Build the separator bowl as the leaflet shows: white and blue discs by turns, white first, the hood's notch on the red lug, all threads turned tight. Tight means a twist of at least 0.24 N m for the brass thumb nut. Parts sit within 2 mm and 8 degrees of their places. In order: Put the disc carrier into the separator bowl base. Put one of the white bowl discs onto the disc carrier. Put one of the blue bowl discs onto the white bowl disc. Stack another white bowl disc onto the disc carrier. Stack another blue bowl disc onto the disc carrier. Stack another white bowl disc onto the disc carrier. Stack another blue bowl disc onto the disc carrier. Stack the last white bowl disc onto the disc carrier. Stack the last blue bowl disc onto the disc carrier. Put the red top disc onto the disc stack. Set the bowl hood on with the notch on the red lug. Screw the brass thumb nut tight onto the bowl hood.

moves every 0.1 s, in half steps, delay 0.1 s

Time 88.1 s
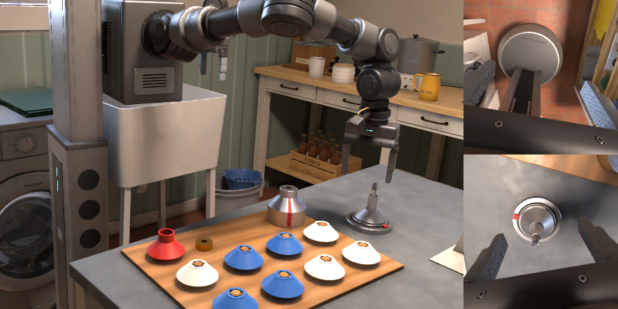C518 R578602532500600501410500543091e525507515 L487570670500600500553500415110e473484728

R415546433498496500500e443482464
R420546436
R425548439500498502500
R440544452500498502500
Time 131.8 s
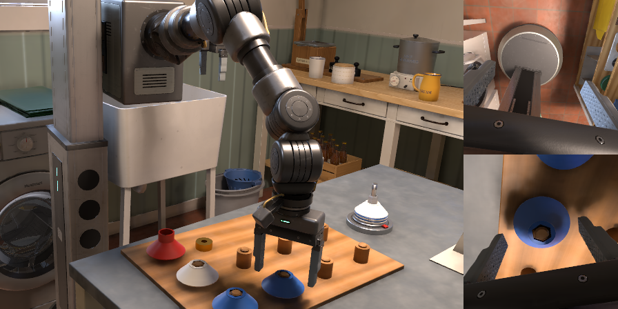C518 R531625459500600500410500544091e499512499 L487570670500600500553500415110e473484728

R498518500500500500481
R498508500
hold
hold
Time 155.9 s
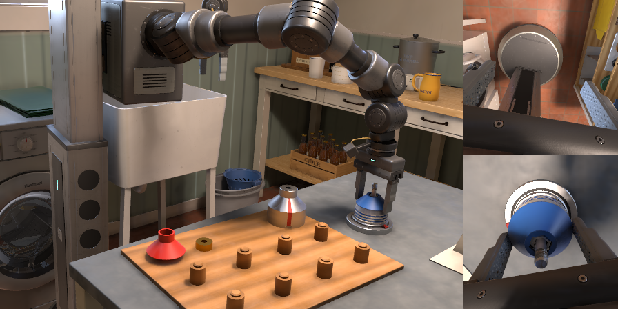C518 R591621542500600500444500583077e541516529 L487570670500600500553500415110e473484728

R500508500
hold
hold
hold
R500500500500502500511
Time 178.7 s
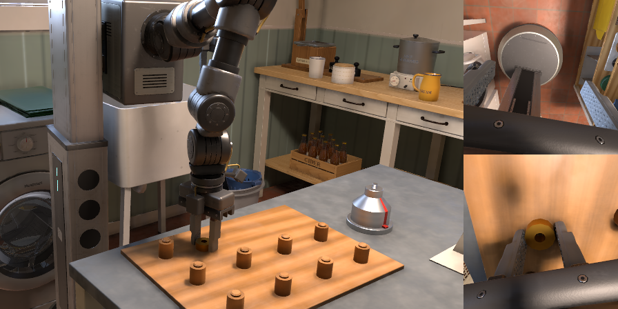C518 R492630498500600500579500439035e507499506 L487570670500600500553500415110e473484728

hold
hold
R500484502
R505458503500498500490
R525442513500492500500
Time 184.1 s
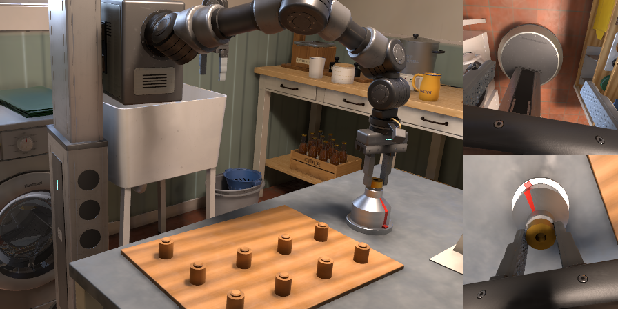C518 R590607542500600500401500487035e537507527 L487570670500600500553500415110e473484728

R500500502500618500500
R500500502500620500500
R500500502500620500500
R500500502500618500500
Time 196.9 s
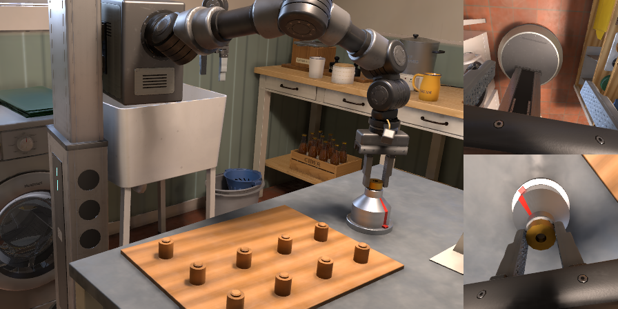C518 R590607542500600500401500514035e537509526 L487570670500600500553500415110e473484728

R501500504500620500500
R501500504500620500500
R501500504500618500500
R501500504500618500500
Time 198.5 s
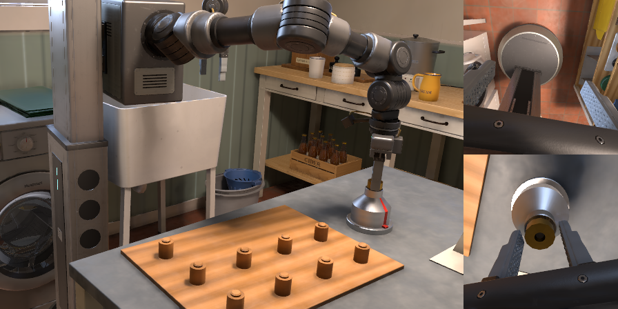C518 R590607542500600500527500596047e537516524 L487570670500600500553500415110e473484728

R498498500500450500500
R500500500500408500500
R500500500500384500500
R500498502500380500500
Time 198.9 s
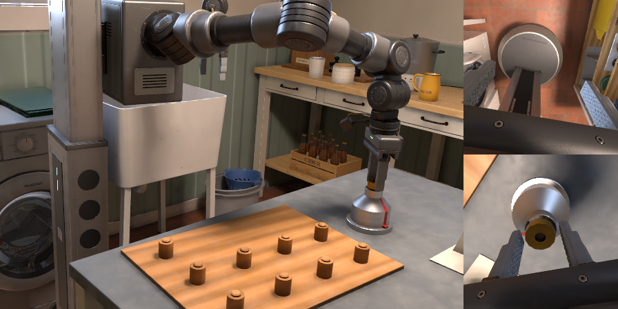C518 R590607542500600500473500596047e537514524 L487570670500600500553500415110e473484728

R500498500500380500500e504488507
R500498500500378500500
R498500500500378500500
R498500500500378500500
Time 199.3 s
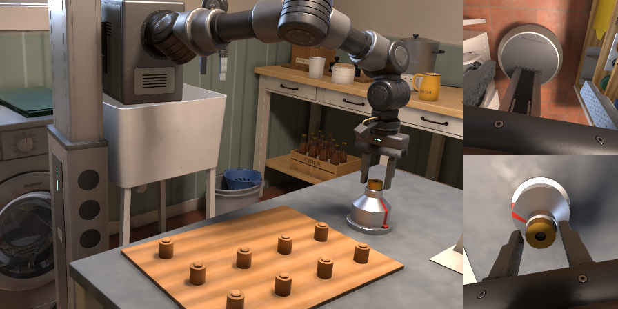C518 R590607542500600500409500541047e537510526 L487570670500600500553500415110e473484728

R500500500500380500500
R500498500500378500500
R500498500500380500500
R500498500500378500500
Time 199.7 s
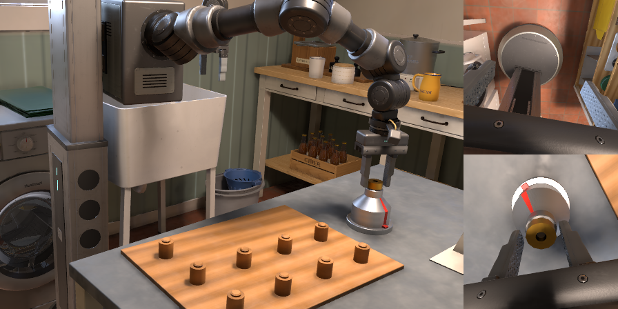C518 R590607542500600500410500457047e538505529 L487570670500600500553500415110e473484728

R500500500500378500500
R498500500500376500500
R498500500502378500500
R500498500502378500500
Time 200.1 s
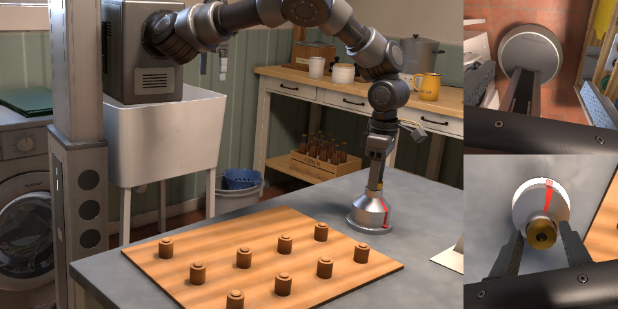C518 R590607542500600500476500403047e539500534 L487570670500600500553500415110e473484728

R500498500500380500500
R500500500500380498500
R498500500500378500500
R500498500500378500500
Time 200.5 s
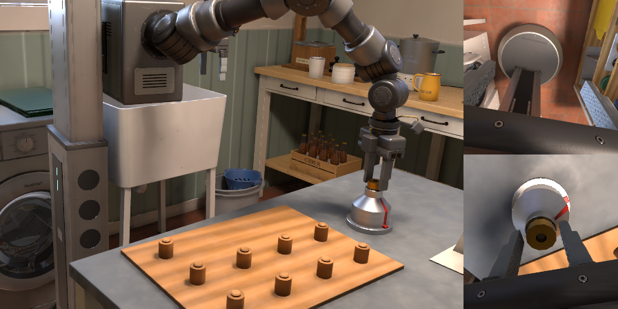C518 R590607542500600500558500418047e541495539 L487570670500600500553500415110e473484728

R500498500500378500500
R500500500500380500500
R498500500500378500500
R500498500500386500500
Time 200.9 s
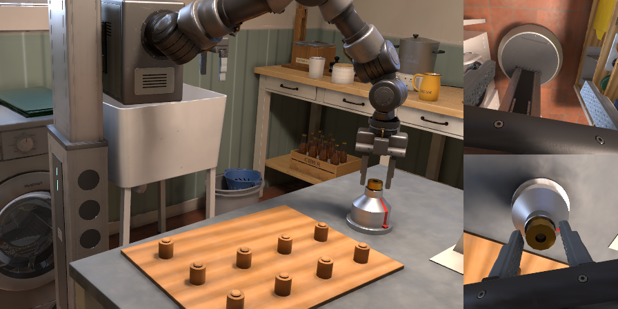C518 R590607542500600500600500492047e543491547 L487570670500600500553500415110e473484728

R500500500500426500500
R500500500500470500500
hold
hold
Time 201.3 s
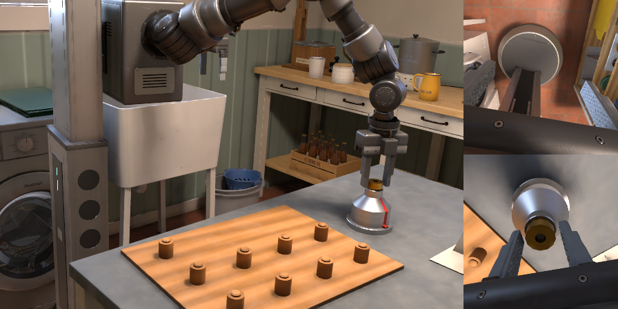C518 R590607542500600500597500525047e544490550 L487570670500600500553500415110e473484728

R500498500500502500481
hold
hold
hold
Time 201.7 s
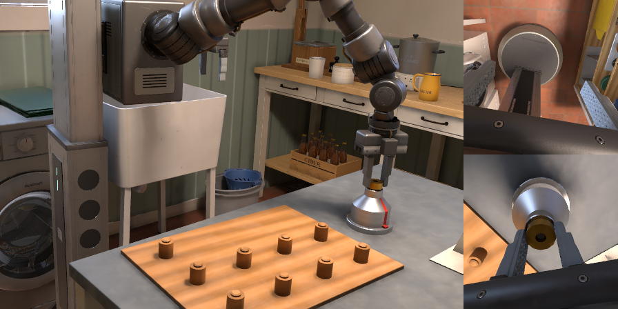C518 R590607542500600500597500525035e544490550 L487570670500600500553500415110e473484728

R500500500500508500500
R500500500500548500500
R500500500502590500490
R500500500502614500500
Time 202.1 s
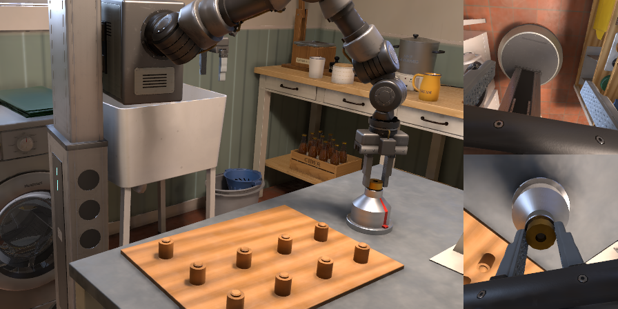C518 R590607542500600500600500493035e543491546 L487570670500600500553500415110e473484728

R500500500500620500500
R500500500500618500500
R500500502500620500500
R500500502500620500500
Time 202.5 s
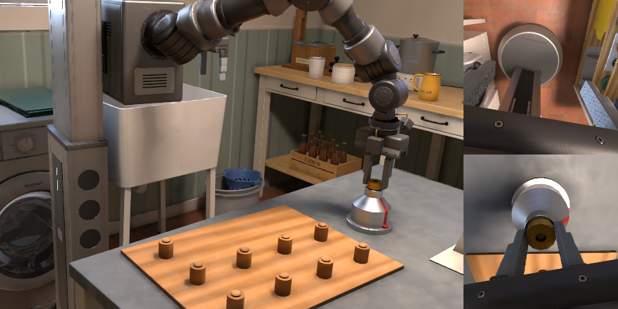C518 R590607542500600500560500420035e541495539 L487570670500600500553500415110e473484728

R500500502500618500500
R498500502500618500500
R498500502500618500500
R498500502500618500500
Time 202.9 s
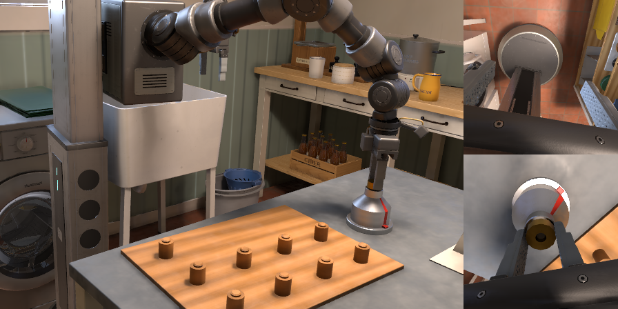C518 R590607542500600500480500402035e539500533 L487570670500600500553500415110e473484728

R498500502500620500500
R498500502500618500500
R498500502500618500500
R500500502500618500500
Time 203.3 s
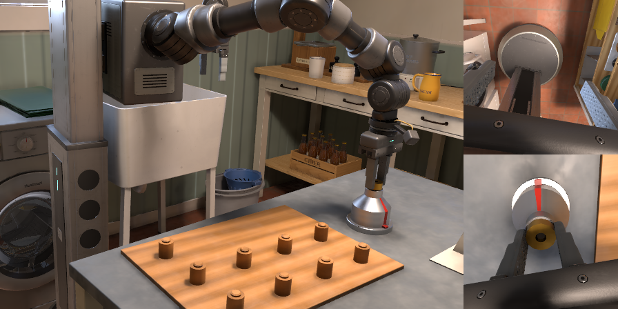C518 R590607542500600500413500451035e538505529 L487570670500600500553500415110e473484728

R500500502500618500500
R500500502500620500500
R500500502500620500500
R500500502500618500500
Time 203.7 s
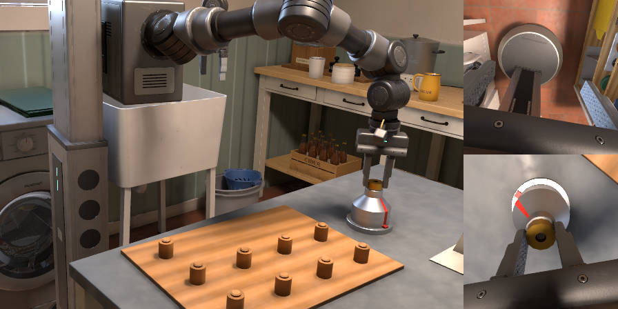C518 R590607542500600500406500534035e537510526 L487570670500600500553500415110e473484728

R500500502500618500500
R500500502500618500500
R500500502500620500500
R500500502500618500500
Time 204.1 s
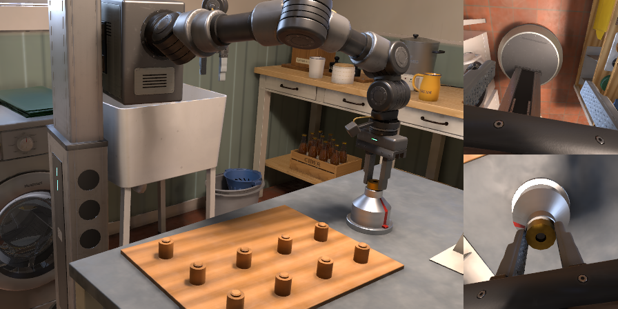C518 R590608542500600500464500593035e537514524 L487570670500600500553500415110e473484728

R500500502500612500500
R500500502500582500500
R500500502500548500512
R500500502500522500500
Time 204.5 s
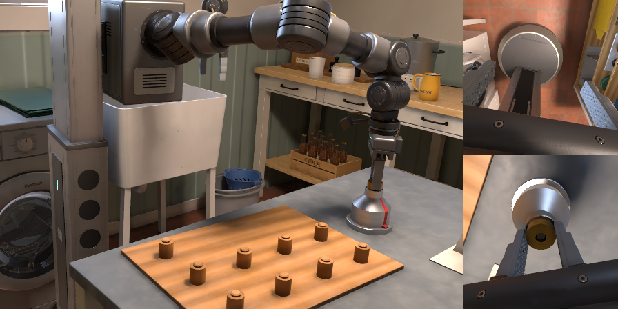C518 R590608542500600500523500597035e537516523 L487570670500600500553500415110e473484728

hold
hold
R500500500500490500500
R500500500500452500500
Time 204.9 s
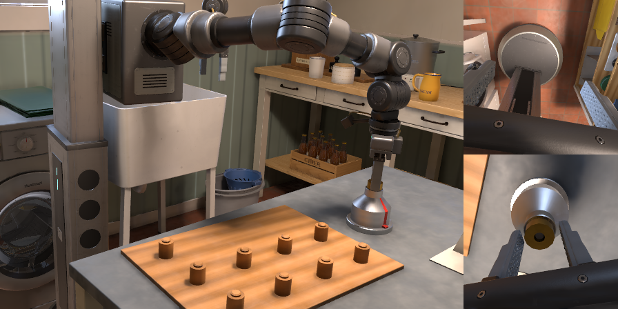C518 R590608542500600501524500597047e537516524 L487570670500600500553500415110e473484728

R498498500500408500500
R498498500500386500500e498492500
R500498500500382498500
R500500500500380500500
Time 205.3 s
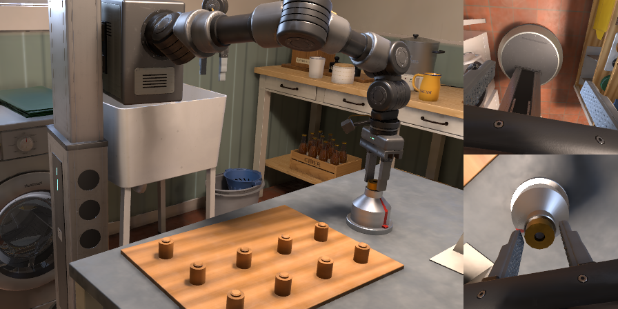C518 R590608542500600500453500588047e537514524 L487570670500600500553500415110e473484728

R500500500500380500500
R500500500500380500500
R500498500500380500500
R498498500500382500500
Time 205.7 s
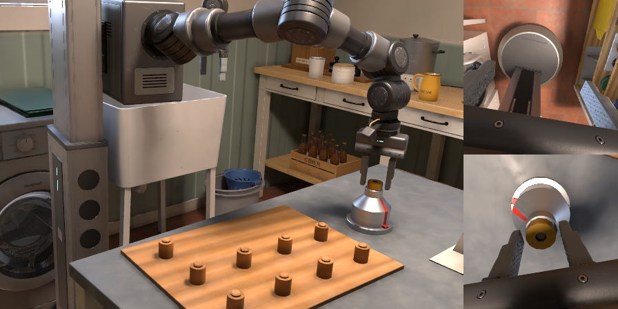C518 R590608542500600500403499522047e537510526 L487570670500600500553500415110e473484728

R500498500500380498500
R500500500500382500500
R500498500500382500500
R498500500500380500500
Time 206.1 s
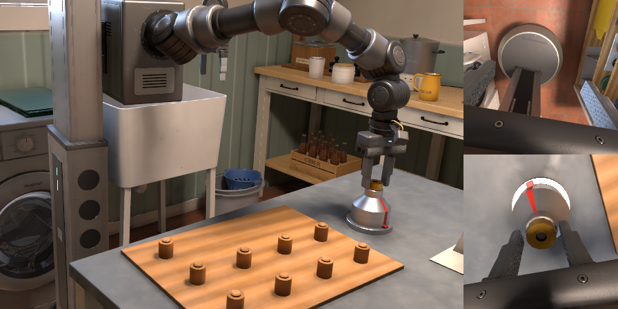C518 R590608542499600500419500441047e538505530 L487570670500600500553500415110e473484728

R500500500500380500500
R500500500500380500500
R500498500500382500500
R498498500502380500500
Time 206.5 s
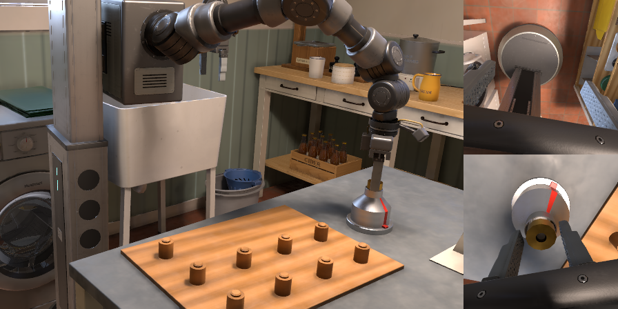C518 R590608542500600500492500400047e540499535 L487570670500600500553500415110e473484728

R498498502502382500500
R500500500500380500500
R500500500500380500500
R500500500500380500500
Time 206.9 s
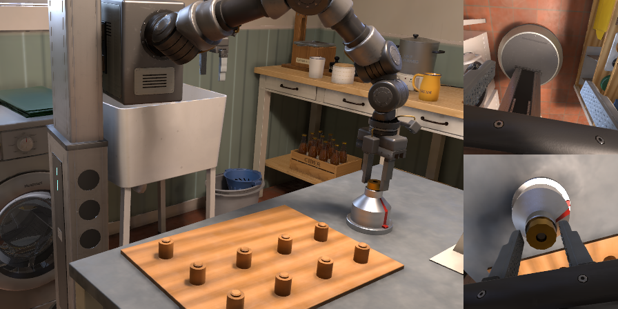C518 R590608542500600500570500429047e541495541 L487570670500600500553500415110e473484728

R500498500500390500500
R500498500500428500500
hold
R498500500502496500500
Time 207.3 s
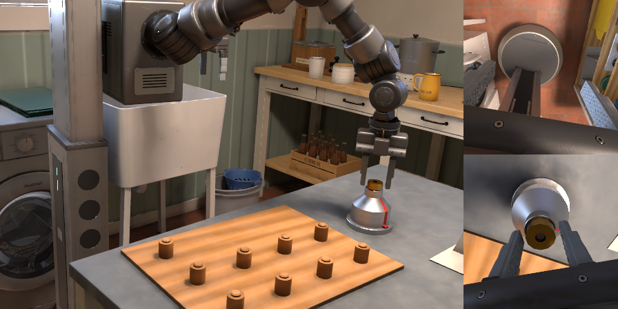C518 R590607542500600500597500474047e543492545 L487570670500600500553500415110e473484728

hold
hold
R500500500500500500477
hold
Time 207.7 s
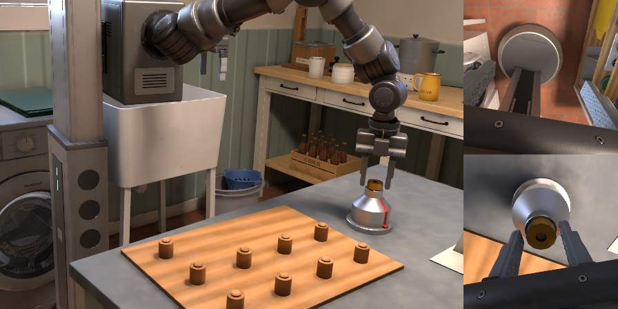C518 R590608542500600501597500474047e542492544 L487570670500600500553500415110e473484728

hold
hold
R500498502500508500500
R500500502500550500500
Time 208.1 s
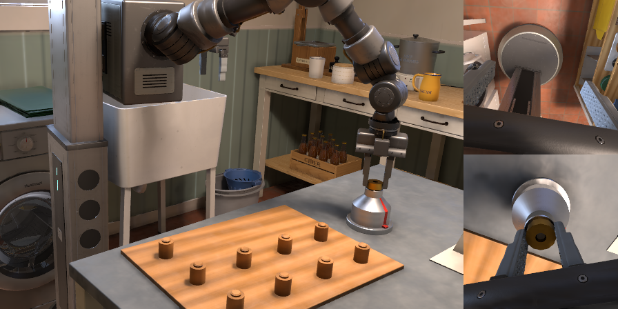C518 R590608542500600500596500473035e543493544 L487570670500600500553500415110e473484728

R500500502500594500500
R500500500500616500500
R500500500500622500500
R500500500500622500500
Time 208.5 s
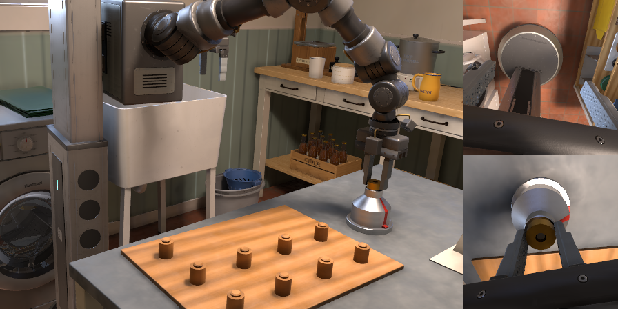C518 R590608542500600500552500414035e541496538 L487570670500600500553500415110e473484728

R500500502500620500500
R500500502500622500500
R500500502500622500500
R500500502500620500500
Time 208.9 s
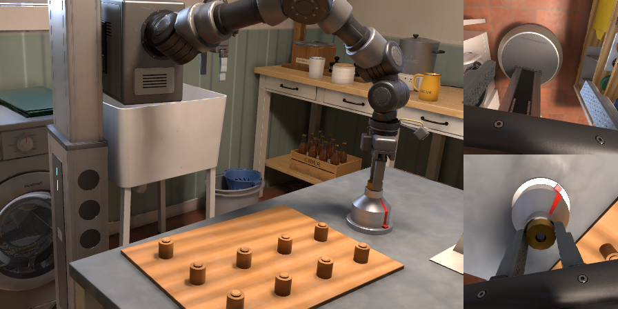C518 R590608542500600500469500405035e539501532 L487570670500600500553500415110e473484728

R500500502500622500500
R500500502500622500500
R500500502500622500500
R500502502500620500500
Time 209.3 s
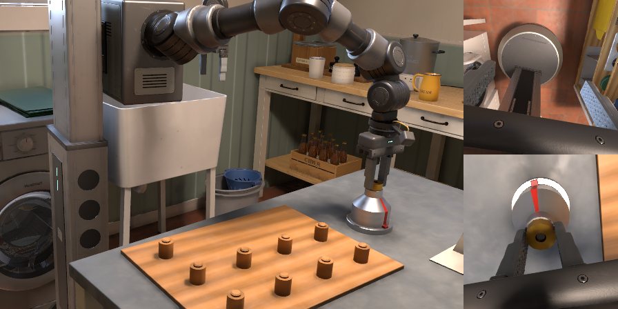C518 R590608542500600500407500463035e538507528 L487570670500600500553500415110e473484728

R500502502500620500500
R500504502500622500500
R500506502500622500500
R500506502500622500500
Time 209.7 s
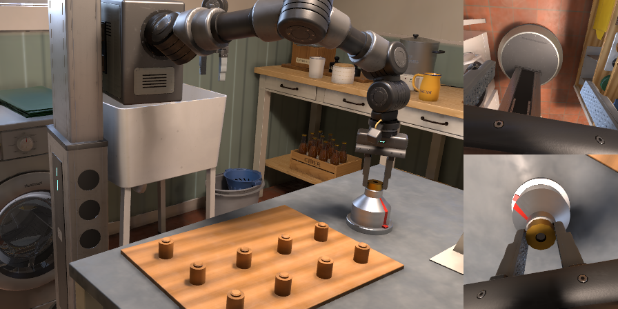C518 R590608542500600500412500547035e537511526 L487570670500600500553500415110e473484728

R500508502500618500500
R500508502500602500500
R500508502500582500500
R500508502500566500500
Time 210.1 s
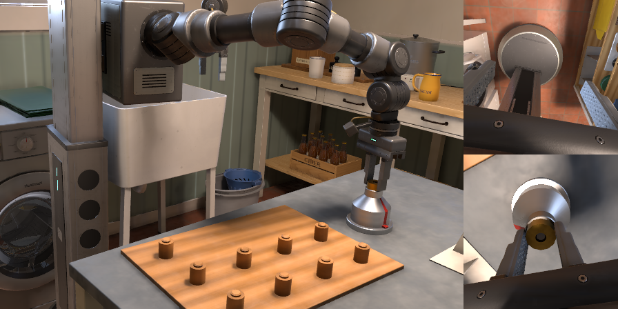C518 R590608542500600500466500594035e537514524 L487570670500600500553500415110e473484728

R500508502500554500500
R500508502500542500500
R500508502500536500500
R500508502500530500500
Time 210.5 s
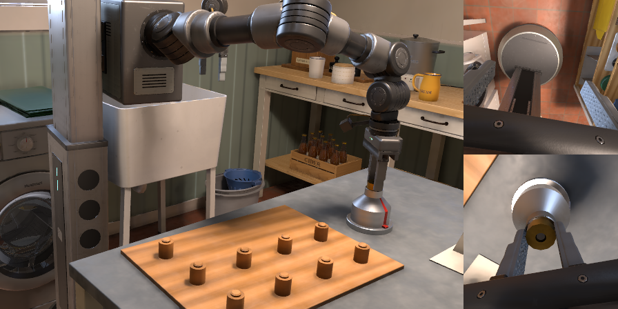C518 R590608542500600500498500600035e537515524 L487570670500600500553500415110e473484728

R500508502500524500500
hold
hold
hold
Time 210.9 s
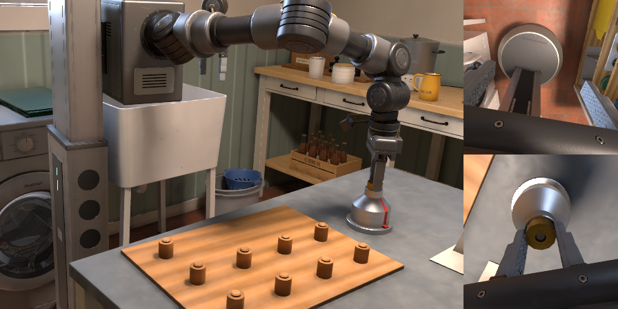C518 R590608542500600500509500600035e537516524 L487570670500600500553500415110e473484728

R500502502500498500525
R500498502500494500500
hold
R498494500
R498474500
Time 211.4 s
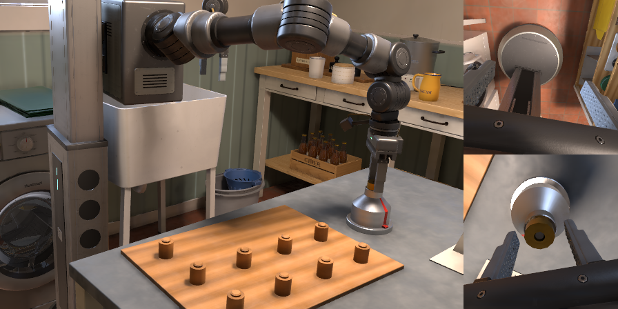C518 R591608542500600500506500600060e537515524 L487570670500600500553500415110e473484728

R498450500e491474498
R497432503e488454503
R493426504e485442505
R477430507e477442499
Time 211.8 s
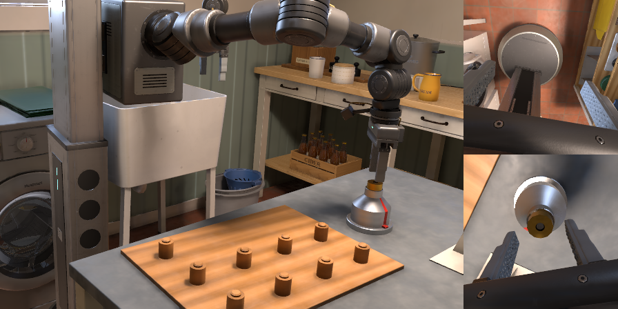C518 R590597543500600500506500600060e534507524 L487570670500600500553500415110e473484728

R460440513e467444491
R448452516e462450486
R446464516e462454488
R456476514e470462493
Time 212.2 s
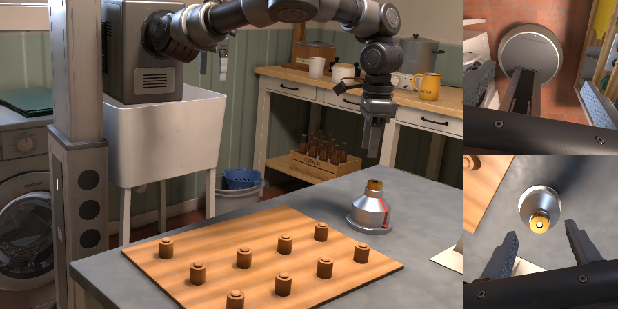C518 R582586545501600500506500600060e527497521 L487570670500600500553500415110e473484728

R468484511e478476495
R483492506e489490496
R494498501e498498498
hold
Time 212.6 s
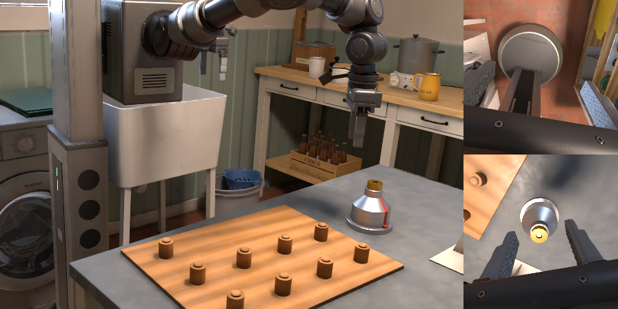C518 R576583547500600500506500600060e524494521 L487570670500600500553500415110e473484728

hold
hold
hold
hold
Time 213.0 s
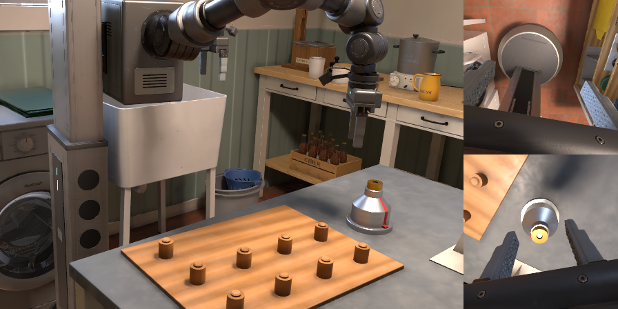C518 R576583547500600500506500600060e524494521 L487570670500600500553500415110e473484728

hold
hold
hold
hold
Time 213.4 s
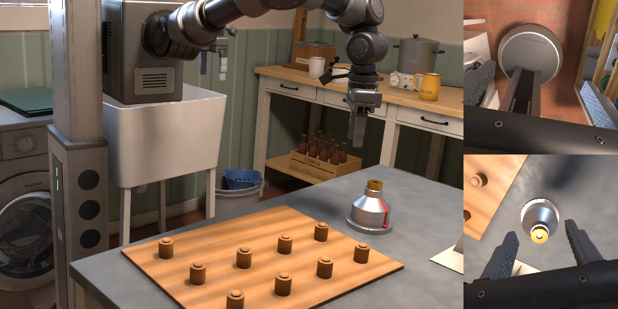C518 R576583547500600500506500600060e524494521 L487570670500600500553500415110e473484728

hold
hold
hold
hold
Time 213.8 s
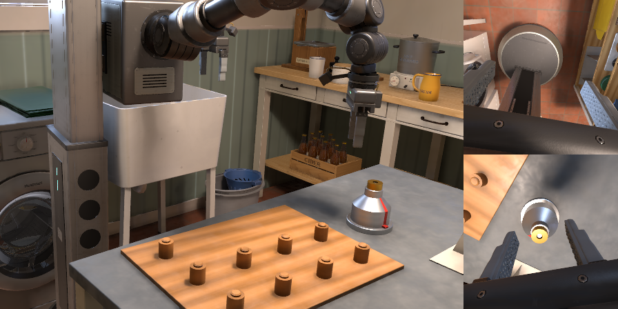C518 R576583547500600500506500600060e524494521 L487570670500600500553500415110e473484728

done
